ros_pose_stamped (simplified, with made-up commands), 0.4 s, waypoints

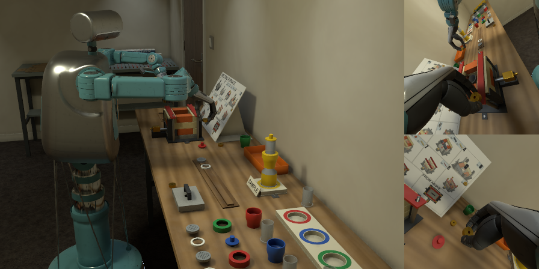R 544 -24 150, 1 0 -100, 100 -4 1, 20, tips 16 27 124, 21 63 125, 4 62 125. L 412 305 164, 0 0 -100, -51 86 0, 20, tips 15 -26 124, 21 -62 126, 4 -60 126. Base. Camera 135 -1804 699, 20 92 -32, 98 -22 -1
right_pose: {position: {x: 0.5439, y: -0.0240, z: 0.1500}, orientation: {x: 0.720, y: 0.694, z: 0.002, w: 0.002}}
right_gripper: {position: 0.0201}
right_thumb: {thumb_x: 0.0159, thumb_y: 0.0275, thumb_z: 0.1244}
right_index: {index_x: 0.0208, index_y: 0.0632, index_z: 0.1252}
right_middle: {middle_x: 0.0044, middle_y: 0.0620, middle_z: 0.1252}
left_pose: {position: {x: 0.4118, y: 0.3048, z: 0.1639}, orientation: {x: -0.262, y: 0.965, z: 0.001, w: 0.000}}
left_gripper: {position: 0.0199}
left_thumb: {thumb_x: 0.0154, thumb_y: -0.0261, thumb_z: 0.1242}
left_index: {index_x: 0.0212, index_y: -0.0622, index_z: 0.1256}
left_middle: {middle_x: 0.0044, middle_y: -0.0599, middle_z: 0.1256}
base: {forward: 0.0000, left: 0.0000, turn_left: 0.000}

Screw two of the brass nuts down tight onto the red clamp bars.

right_pose: {position: {x: 0.5398, y: 0.0374, z: 0.1657}, orientation: {x: 0.546, y: 0.838, z: 0.004, w: 0.000}}
right_gripper: {position: 0.0061}
right_thumb: {thumb_x: 0.0157, thumb_y: 0.0345, thumb_z: 0.1229}
right_index: {index_x: 0.0206, index_y: 0.0592, index_z: 0.1242}
right_middle: {middle_x: 0.0039, middle_y: 0.0583, middle_z: 0.1240}
left_pose: {position: {x: 0.4123, y: 0.3048, z: 0.1646}, orientation: {x: -0.262, y: 0.965, z: 0.001, w: 0.000}}
left_gripper: {position: 0.0057}
left_thumb: {thumb_x: 0.0161, thumb_y: -0.0356, thumb_z: 0.1221}
left_index: {index_x: 0.0207, index_y: -0.0553, index_z: 0.1235}
left_middle: {middle_x: 0.0038, middle_y: -0.0577, middle_z: 0.1246}
base: {forward: 0.0000, left: -0.0002, turn_left: 0.000}
